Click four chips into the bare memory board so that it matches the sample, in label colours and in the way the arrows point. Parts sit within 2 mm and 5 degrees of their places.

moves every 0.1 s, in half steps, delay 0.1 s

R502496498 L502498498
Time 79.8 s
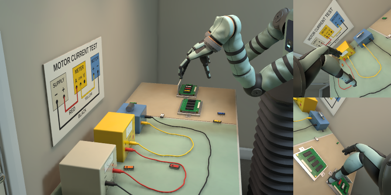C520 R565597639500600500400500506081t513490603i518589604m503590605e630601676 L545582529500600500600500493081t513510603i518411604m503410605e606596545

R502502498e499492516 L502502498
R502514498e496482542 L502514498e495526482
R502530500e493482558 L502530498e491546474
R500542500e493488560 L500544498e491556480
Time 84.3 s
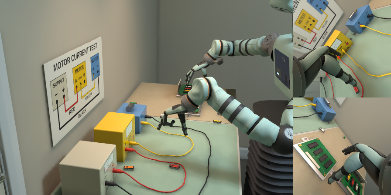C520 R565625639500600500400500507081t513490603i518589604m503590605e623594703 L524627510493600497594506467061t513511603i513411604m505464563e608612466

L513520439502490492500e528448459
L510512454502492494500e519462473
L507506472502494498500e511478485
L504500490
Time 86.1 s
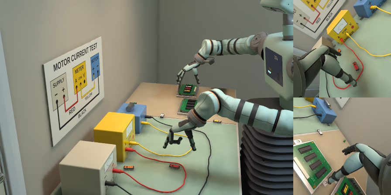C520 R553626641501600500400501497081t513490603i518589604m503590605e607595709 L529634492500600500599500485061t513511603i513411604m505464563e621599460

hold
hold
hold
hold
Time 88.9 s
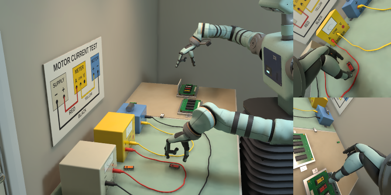C520 R552609664500600500403500475060t513490603i513588604m505537563e627577721 L527645493500600500594500467030t513491604i513432605m505464563e619606465

R501484522 Lt500502500i500496500
R502492512502498500500 Li500497500
R503494505 Lm500500501
hold
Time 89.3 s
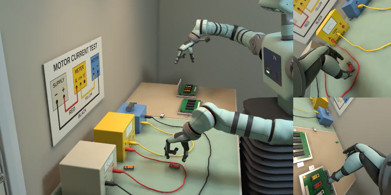C520 R551606670500600500405500470060t513490603i513588604m505537563e630576722 L527645493500600500595500467028t513489604i513433605m505464562e619606465

hold
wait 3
R506496503
hold
R504496501
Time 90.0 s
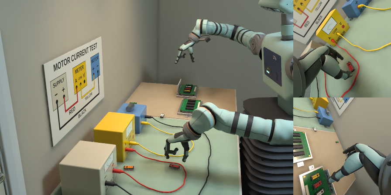C520 R552605670500600500405500470060t513490603i513588604m505537563e631576722 L527645493500600500595500467029t513490604i513432605m505464563e619606465

hold
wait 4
L502502500
L500508500
L498516502
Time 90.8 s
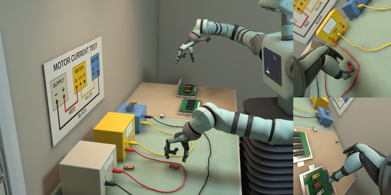C520 R552605670500600500405500470060t513490603i513588604m505537563e631575722 L527646493500600500595500467029t513490604i513432605m505464563e619606465

L497522504
L500522502
L500518500t500499500i500501500
L502512500t500495500i500505500m500500499
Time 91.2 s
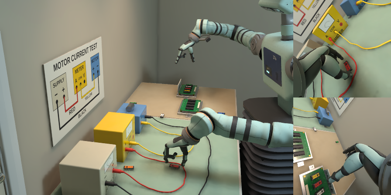C520 R552605670500600500405500470060t513490603i513588604m505537563e631576722 L526650493500600500595500467029t513490604i513432605m505464563e619609466

L502508500t500498500i500502500
Lt500496500i500504500
Lt500501500i500499500
Lt500498500i500502500
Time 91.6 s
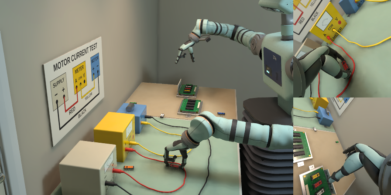C520 R552605670500600500405500470060t513490603i513588604m505537563e631576722 L526653493500600500595500467025t513487604i513435605m505464562e619610467

L502498500t500496500i500504500m500500501
hold
Lt500495500i500504500
Lt500499500i500501500
Lt500496499i500505499m500500499
Lt501492499i501508499m500500497
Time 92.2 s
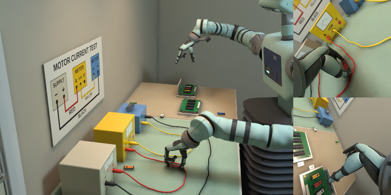C520 R552605670500600500405500470060t513490603i513588604m505537563e631575722 L526653493500600500595500467021t513484605i513438605m505464563e619610467

hold
Lt500492499i501508499m500500497
Lt500492499i501509499m500500497
hold
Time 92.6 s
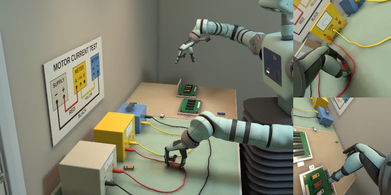C520 R552605670500600500405500470060t513490603i513588604m505537563e631576722 L526653493500600500595500467019t513483604i513439605m505464559e619610467

Lm500500497
hold
hold
L504488501m500500498
L503472505
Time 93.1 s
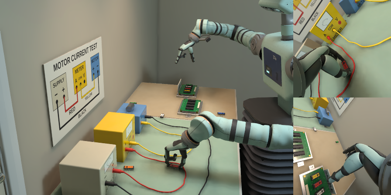C520 R552605670500600500405500470060t513490603i513588604m505537563e631576722 L526653493500600500595500467019t513483604i513439606m505464556e619610467

L507452523500498500500
L511442546500496498500m500499498
L518448569
L523462588500498500500
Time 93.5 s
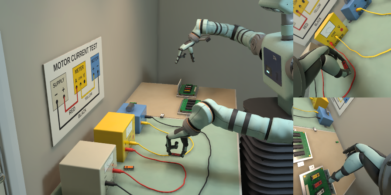C520 R552605670500600500405500470060t513490603i513588604m505537563e631575722 L528643500500600500595500469020t513483605i513439606m505463553e618606466

L526480597500498500500
L525490601500498500500
L525496601e467526533
L525496601
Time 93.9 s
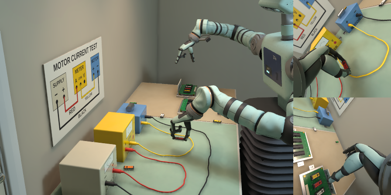C520 R552605670500600500405500470060t513490603i513588604m505537563e631575722 L533639522500600499596500471020t513483605i513439606m505463553e613606468

L525496601502498500500
L525498601
L525498601
L525496599
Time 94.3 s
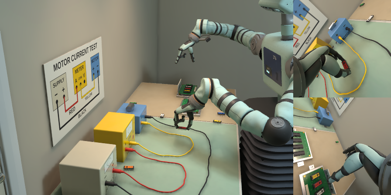C520 R552605670500600500405500470060t513490603i513588604m505537563e631575722 L537640542500600499596500472020t513483605i513439606m505463553e604612478

L525496599
L525498601502498498500
L525498599
L525496599
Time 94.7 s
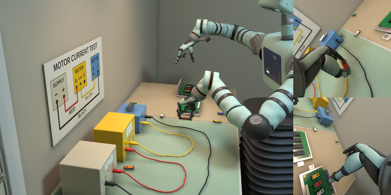C520 R552605670500600500405500470060t513490603i513588604m505537563e631575722 L543640567501600500596499473020t513483605i513439606m505463553e594616492

L527496601
L525496599500498502500
L525496599
L525496599
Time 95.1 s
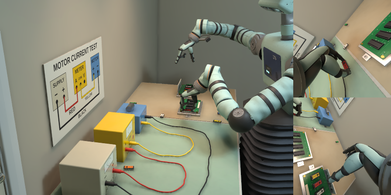C520 R552605670500600500405500470060t513490603i513588604m505537563e631575722 L548640590500600500597500474020t513483605i513439606m505463553e587618511

L526498595502500500500
L525500591502498500500
L522506580
L520512568502498500500
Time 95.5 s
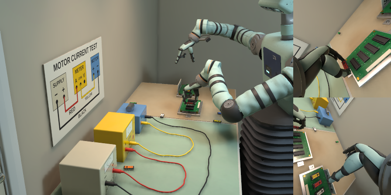C520 R552605670500600500405500470060t513490603i513588604m505537563e631575722 L553640611500600500597500475020t513483605i513439606m505463553e584618532

L515514549502498500500
L509512532
L505508517
L505502507
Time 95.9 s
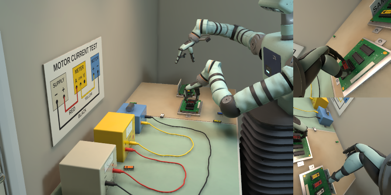C520 R552605670500600500405500470060t513490603i513588604m505537563e631575722 L556644622501600500597499476020t513483605i513439606m505463553e586618543

hold
L502498498500498500500
Lt501492499i500508498
hold
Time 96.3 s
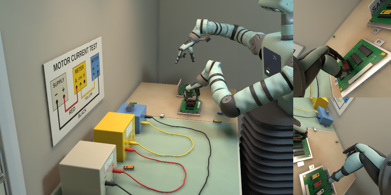C520 R552605670500600500405500470060t513490603i513588604m505537563e631575722 L556644622500600500597499477020t513483605i513439606m505463553e586618544

L502496498
hold
hold
L503496496
hold
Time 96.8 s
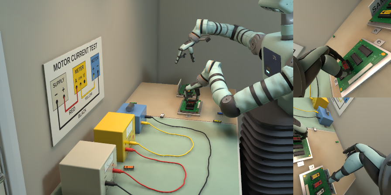C520 R552605670500600500405500470060t513490603i513588604m505537563e631575722 L556644622501600500597499477020t513484605i512440605m505463553e586618544

hold
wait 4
L500500498500502500500
L498502498
L498500498500502502500
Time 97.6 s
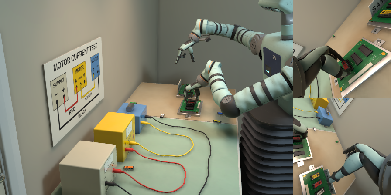C520 R552605670500600500405500470060t513490603i513588604m505537563e631575722 L556645622501600500597499476020t513484605i512440605m505463553e586618544

L498500498500504502500
L500502498
L500504498
L502502500
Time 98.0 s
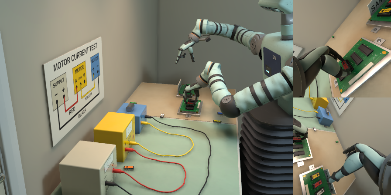C520 R552605670500600500405500470060t513490603i513588604m505537563e631575722 L555646622500600500597500474020t513484605i512440605m505463553e586618543

L504500503
L504500503
hold
L502500498
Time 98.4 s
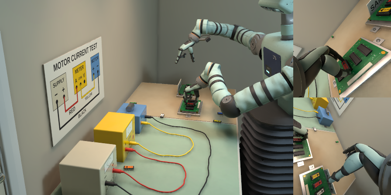C520 R552605670500600500405500470060t513490603i513588604m505537563e631575722 L555646623500600499597500474020t513484605i512440605m505463553e586618544

L501500496
hold
hold
Lt499491498
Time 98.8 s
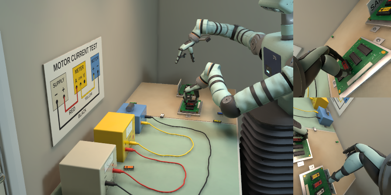C520 R552605670500600500405500470060t513490603i513588604m505537563e631575722 L555647623500600500597500474020t513484605i512440605m505463553e586618543

hold
hold
Lt500496499i501504499
Lt501500500i499500500
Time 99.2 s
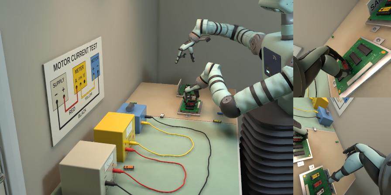C520 R552605670500600500405500470060t513490603i513588604m505537563e631575722 L555647623500600500597500474020t512484604i512440605m505463553e586618543

Lt501501500i500499500
Lt500501500i500498500
Lt500502500i501498500
Lt500503500i500497500
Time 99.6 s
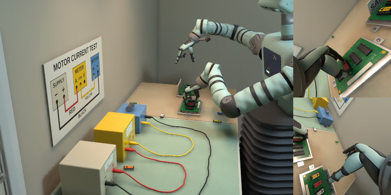C520 R552605670500600500405500470060t513490603i513588604m505537563e631575722 L555647623500600500597500474023t513486604i512438605m505463553e586618543

L502498498t500503500
hold
L504492499t499500500i500499500m500501503
L504484499i500499500m500501506
L504480499t500499500m500501506
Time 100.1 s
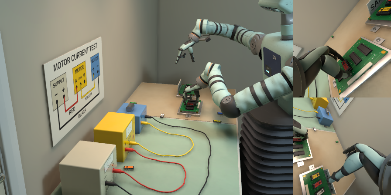C520 R552605670500600500405500470060t513490603i513588604m505537563e631575722 L555646623500600499597500474027t513489604i512435605m505463554e586618543

L502480498t500499500m500500505
L502484498t500494500i500506500m500500505
L502490498t500489500i500511500
Lt500488500
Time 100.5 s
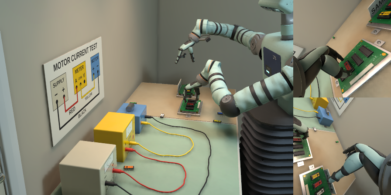C520 R552605670500600500405500470060t513490603i513588604m505537563e631575722 L556643623500600500597500474022t513485604i512438605m505464561e586618544

L502498498t500496499i501504499m500499500
Lt500501500i500502500m500499500
L502500498t500500501
L502500498t500497500i500504500
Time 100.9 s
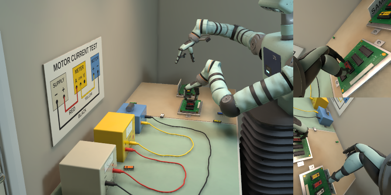C520 R552605670500600500405500470060t513490603i513588604m505537563e631575722 L555643623500600500597500474012t513479604i513444605m505463562e586618544

L502500498t500499500i500502500
L502502498t500498500
L502504498t501494499i501505499m500500499
L503506496t500499500i500501500m500501500
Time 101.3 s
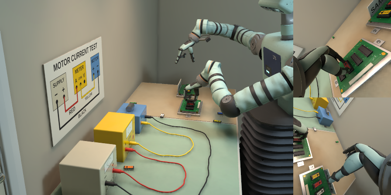C520 R552605670500600500405500470060t513490603i513588604m505537563e631575722 L556644623500600499597500474009t513477604i513447605m505463562e586618544

L503508496t500499500i500499500m500500501
L500510498m500500501
L500514498
Li499497501
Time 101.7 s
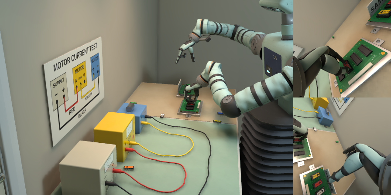C520 R552605670500600500405500470060t513490603i513588604m505537563e631575722 L556645623500600500597500474006t513474604i513448605m505463563e586618544

L500514498
Lt499501501
hold
Li499496501
R497500493500498500500t500505501i500494501 L501508496t499508501i499489501
R493506483500492500500t500511501i500489501 L499494494t500516500i500482500
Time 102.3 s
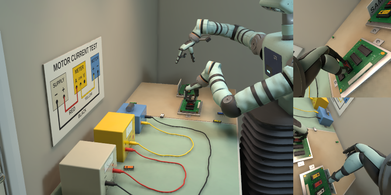C520 R552605670500600500405500470060t513490603i513587604m505537563e630575722 L556645623500600500597500474005t513474604i513448605m505463563e586618544

R485516465500484500500t500513501i500488500 L500480474t500522500i500476500
R476526444500476500500t500513500 L505466442t500515499i500486499e493500452
R471534425498468502500t500511500i500492499 L507462414t500504500i500499500
R468540416500462502500t500512500i500490500m500500499e421582462 L508466398t500498500i500505500
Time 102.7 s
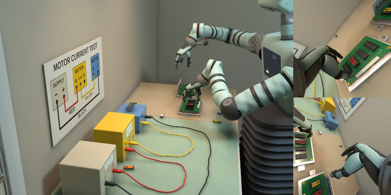C520 R547611661501600500410501456038t513505605i513573605m505537563e623580720 L556640614500600500597500474035t513493604i513426605m505463563e585619538

R464544416500462502500t500502500i500498500e420582451 L506472392
R462544415500462502500t500505500i500493500e426572444 L506474392
R464544416500462500500t500499500i500501500e432562439 L506476392
R466544416500462500500m500500501e437556434 L506474392
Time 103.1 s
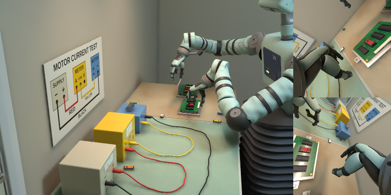C520 R540620645500600500424501435028t513511605i513567605m505537562e606596711 L557635594499600501597501474030t513490605i513431605m505463563e587620519

R466544418500462502500 L507474390
R464544418498464502500 L507476390
R464544418498464502500 L506476392
R466544418500464502500 L506476396e550482413
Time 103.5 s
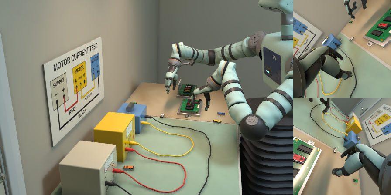C520 R530631624501600500449501414029t513511605i513568605m505537563e593606695 L558630567499600500597501474030t513490605i513431605m505463563e593618497

R467542422500464502500 L504478408e550486427
R470540431500466502500 L505482428
R476534444498474502500 L505488452
R482526461498480502500 L502492474
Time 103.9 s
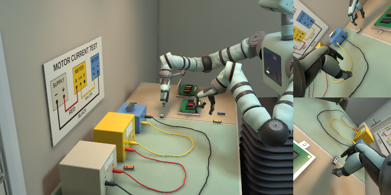C520 R523641608501600500474501404029t513511605i513568605m505537563e583611678 L559626549500600500597500474030t513490605i513431605m505463563e603614480

R489518476500486502500 L502494488
R496508487500494502500
R499502496
hold
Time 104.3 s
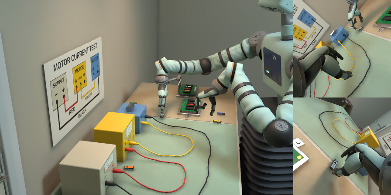C520 R520645603500600500482500402029t513511605i513568605m505537563e580612669 L559626546500600500597500474030t513490605i513431605m505463563e606613477

hold
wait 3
L501498504
hold
hold
